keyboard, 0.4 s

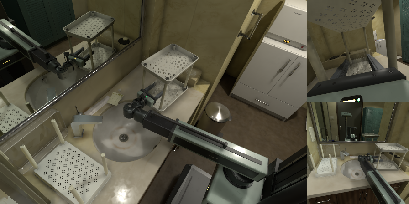R 137 838 851, 65 -1 76, 76 0 -65, 67. Camera 1791, 9 75 65, 99 -12 0

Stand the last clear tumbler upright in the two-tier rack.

> f38 x6
